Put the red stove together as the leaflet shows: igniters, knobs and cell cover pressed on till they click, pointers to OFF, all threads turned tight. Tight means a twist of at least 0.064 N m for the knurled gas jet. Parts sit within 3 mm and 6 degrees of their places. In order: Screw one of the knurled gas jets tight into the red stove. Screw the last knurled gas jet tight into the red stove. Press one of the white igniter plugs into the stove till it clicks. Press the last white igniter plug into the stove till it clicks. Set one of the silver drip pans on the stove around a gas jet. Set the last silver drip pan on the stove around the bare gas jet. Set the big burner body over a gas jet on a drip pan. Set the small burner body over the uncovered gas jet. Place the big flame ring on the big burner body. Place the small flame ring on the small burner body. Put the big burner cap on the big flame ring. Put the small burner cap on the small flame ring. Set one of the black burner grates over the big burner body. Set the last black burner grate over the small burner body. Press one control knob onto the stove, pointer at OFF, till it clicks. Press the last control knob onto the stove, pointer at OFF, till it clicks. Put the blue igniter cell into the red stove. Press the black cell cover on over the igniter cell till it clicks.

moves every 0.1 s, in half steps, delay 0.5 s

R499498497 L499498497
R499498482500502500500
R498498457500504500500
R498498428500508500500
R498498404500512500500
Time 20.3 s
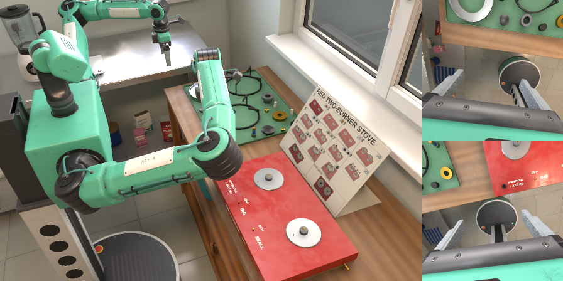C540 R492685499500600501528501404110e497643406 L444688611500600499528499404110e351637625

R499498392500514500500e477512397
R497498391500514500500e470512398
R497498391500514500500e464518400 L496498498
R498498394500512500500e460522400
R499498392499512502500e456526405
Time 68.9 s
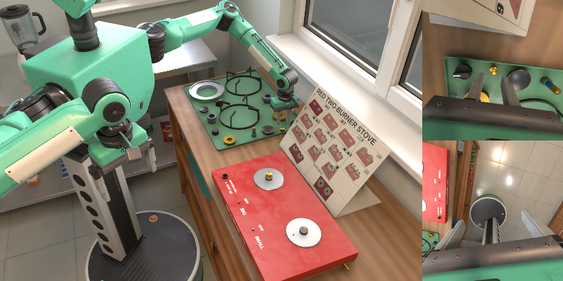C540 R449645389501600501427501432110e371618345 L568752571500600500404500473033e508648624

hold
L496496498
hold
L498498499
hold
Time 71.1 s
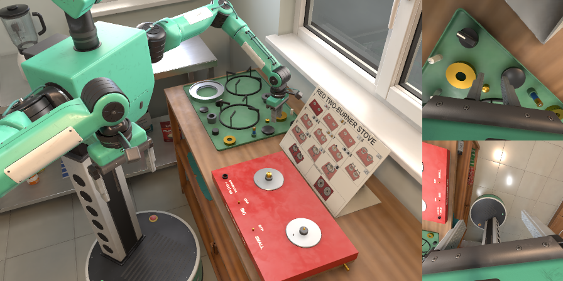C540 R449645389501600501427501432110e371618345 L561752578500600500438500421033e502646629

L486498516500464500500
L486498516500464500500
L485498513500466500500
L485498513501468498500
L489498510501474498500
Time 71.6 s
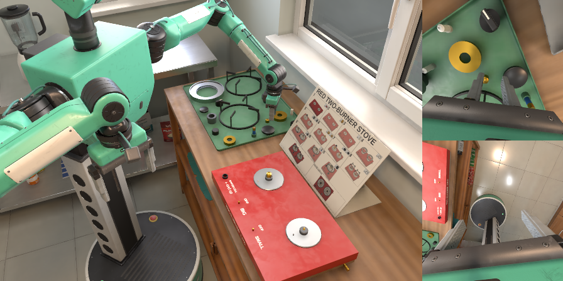C540 R449645389501600501427501432110e371618345 L558752582500600500470500405033e498645632

L491498505500484500500
L495498502
L497498501500498500500
hold
hold
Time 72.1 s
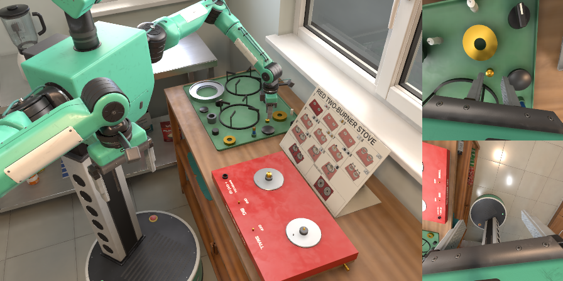C540 R449645389501600501427501432110e371618345 L554752586500600500503500400033e494643635

L497510501
L499522502
L500530500
L498532499
L497528501
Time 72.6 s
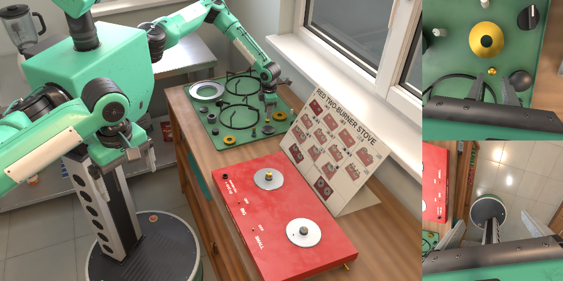C540 R449645389501600501427501432110e371618345 L553752587500600500511500401033e494643635

L498522499
L497510501
hold
hold
L498498499500502500466
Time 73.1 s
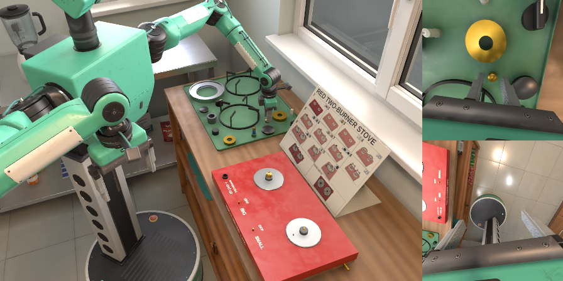C540 R449645389501600501427501432110e371618345 L554759587500600500511500401033e496645633

hold
hold
hold
L498496499
L498482499
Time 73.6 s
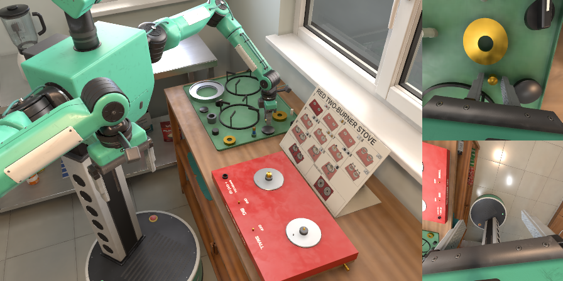C540 R449645389501600501427501432110e371618345 L553762588500600500510500401033e498646632

L498468499
L497464501
L497466501
hold
L498494499
L498498499
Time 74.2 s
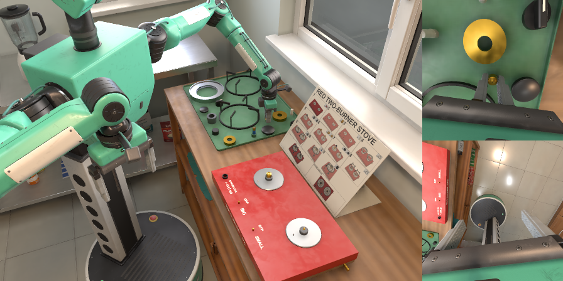C540 R449645389501600501427501432110e371618345 L554760587500600500510500400018e497646633

hold
hold
hold
L497474497500498500500
L499452488500496500500
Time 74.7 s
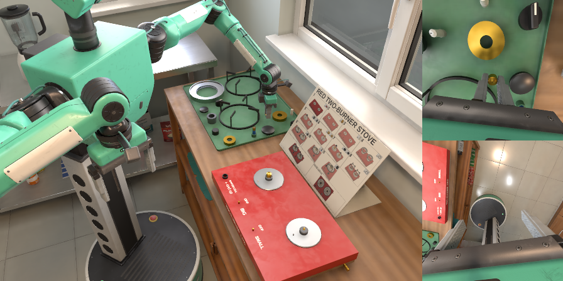C540 R449645389501600501427501432110e371618345 L554754587500600500510500400018e495644635

L499438464500492500500
L500438438500486500500
L503456416500480500500
L505476403500476500500e550510468
L503486398500476500500e557512458
L504486396498476499500e560512450
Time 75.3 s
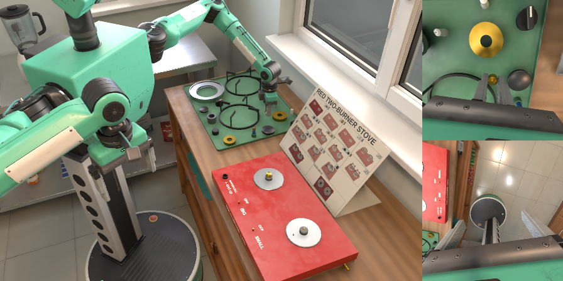C540 R449645389501600501427501432110e371618345 L554749586500600500511500401018e493643636

L500490399500476500500
L503486398500474500500
L503488398498474499500
L503488398498476499500
L502488400500476500500
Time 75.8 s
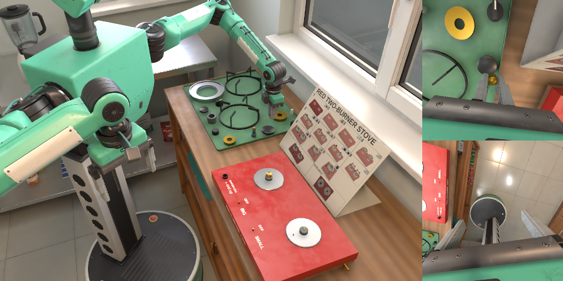C540 R449645388501600501427501432110e371617345 L555739563500600500530500405018e502644629

L505486399500476500500
L503488398500476500500e550510419
L503488398498474499500e547506416
L503486398499474497500
L504486401501476498500
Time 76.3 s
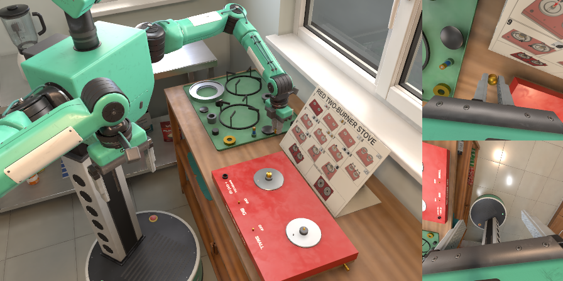C540 R449645388501600501427501432110e371618345 L556737535500600500552500414018e517649614

L505486399500476500500
L504488401498476499500
L502490400498476499500e524506405
L502488400498476499500e521504397
L503486398498474499500e515502399
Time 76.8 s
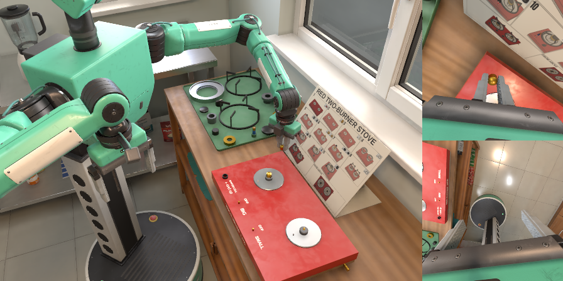C540 R449645388501600501427501432110e371618345 L557734506500600500571500429018e530651592

L504488401498474499500
L505488399501476498500
L504486401501476498500
L504486401498476499500
L504488401498476499500
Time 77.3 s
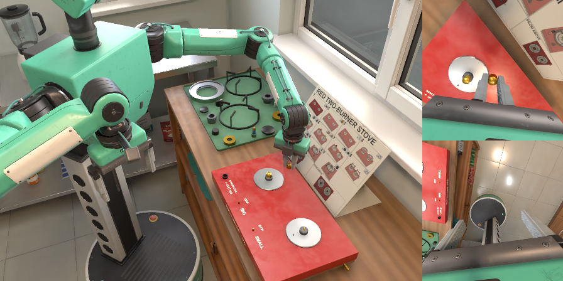C540 R449645388501600501427501432110e371617345 L558731478500600500585500448018e537654567

L504488401498476499500e479496387
L504490401499476497500e470494387
L505504412499478497500
L501522430498482499500
L502532461498490499500
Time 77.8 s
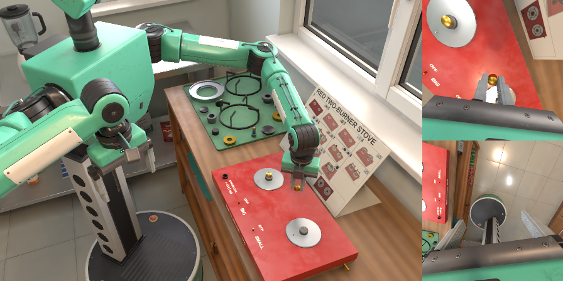C540 R449645388501600501427501432110e371618345 L560728449500600500595500470018e538655539

L502534490
L500524504
hold
hold
hold
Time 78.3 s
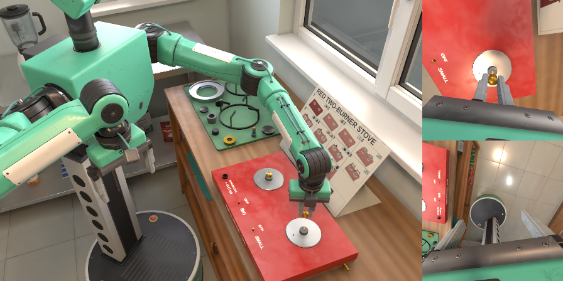C540 R449645388501600501427501432110e371618345 L561729423500600500600500491018e529657511

hold
hold
L499498506
L501496507
hold
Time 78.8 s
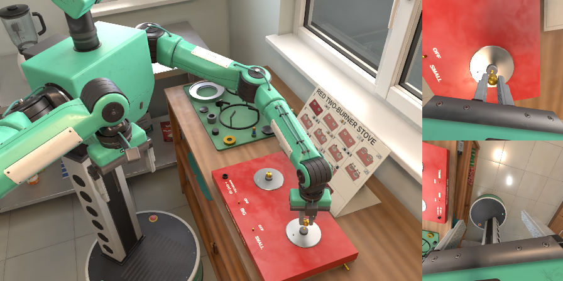C540 R449645388501600501427501432110e371617345 L561734422500600500600500492018e527660508

hold
L498498504
hold
L497506503
L496518505
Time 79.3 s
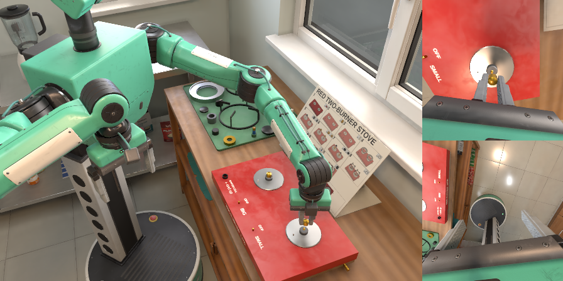C540 R449645388501600501427501432110e371618345 L561734422500600500600500492018e528660508

L496524505
L497524503
L497520503
L497516503
L498510504
hold
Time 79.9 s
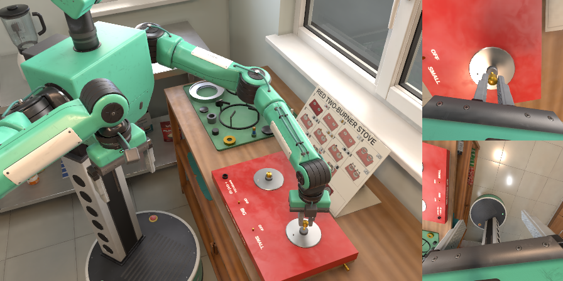C540 R449645388501600501427501432110e371618345 L561737422500600500600500492018e527661508

hold
hold
L498502504502544501500
L498504504502592501500e492500488
L498504504500608500500
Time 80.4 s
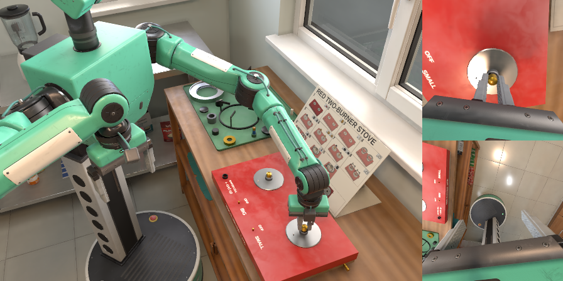C540 R449645388501600501427501432110e371617345 L561741422500600499600500492018e526663507

L498502504500610500500
L498504504500610500500e497496492
L498504504500608500500
L497504503503610499500
L496504505503610499500
L496504505502608501500
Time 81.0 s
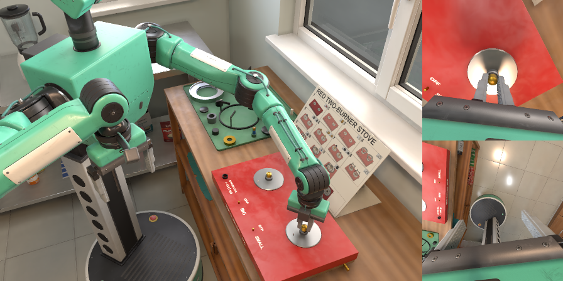C540 R449645388501600501427501432110e371617345 L561741422500600500582500442018e526663507

L496502505501610503500e495500491
L496502505502610501500
L496502505502610501500
L496502505502610501500e493502490
L496502505502610501500
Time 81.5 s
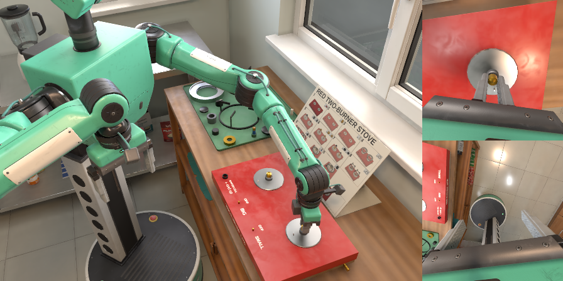C540 R449645388501600501427501432110e371618345 L561741422501600500492500400018e526662506

L496502505502610501500
L498502505500610500500e498500490
L498502505500610500500
L498502505502608501500
L498502505502610501500
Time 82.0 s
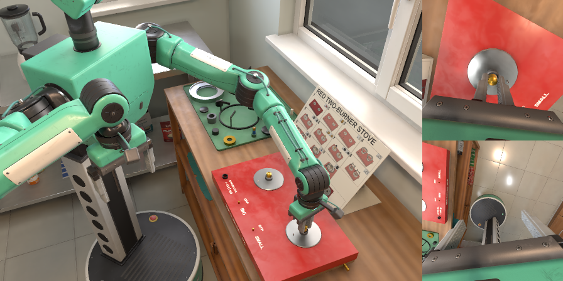C540 R449645388501600501427501432110e371617345 L561741422500600500410500456018e526662506

L498504505500610500500e496500494
L498502505500610500500
L498502505500610500500
L498502505500610500500
L498502505501610498500e498500490
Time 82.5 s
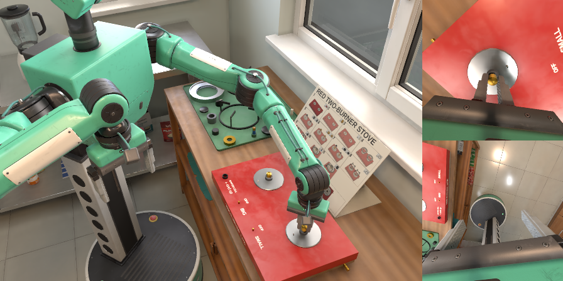C540 R449645388501600501427501432110e371618345 L561741422500600500416500554018e526662506

L498502505501610498500
L498502505502606501500
L498502505502584501500
L498502505500560500500
L498502505500534500500
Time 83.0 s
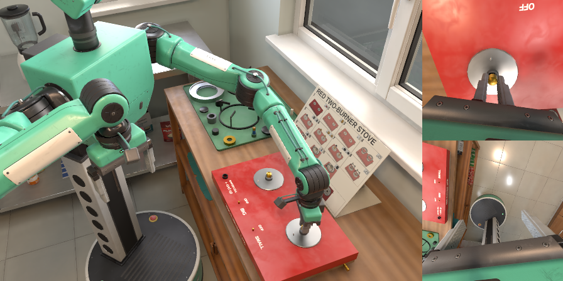C540 R449645388501600501427501432110e371617345 L560741422500600500504500600018e526662506

hold
hold
L498498504
hold
hold
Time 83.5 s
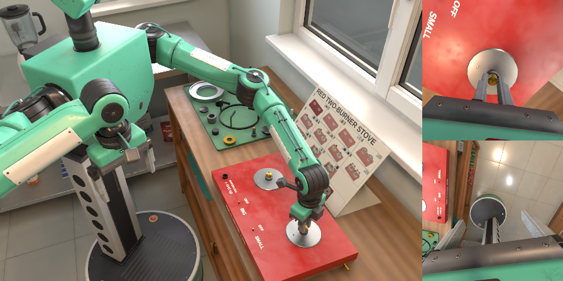C540 R449645388501600501427501432110e371618345 L561741422500600499578500563018e526662507

hold
L498498504500500500510
L498498504500500500507
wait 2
L498498504500498500500
L498500504500466500500
L498502504500424500500
